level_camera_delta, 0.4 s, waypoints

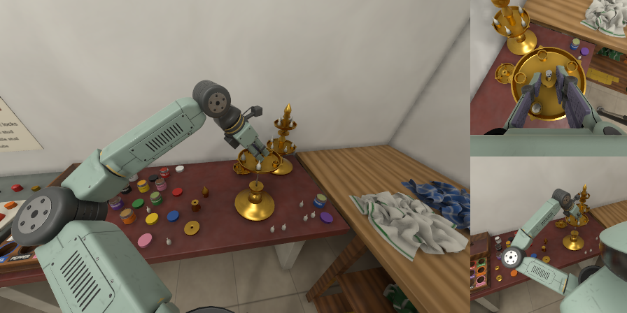R 78 289 434, 53 79 31, 50 1 -87, 26. Base. Camera 566, 0 58 82, 100 0 0

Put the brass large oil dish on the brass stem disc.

R499579500500500500488 B500500500
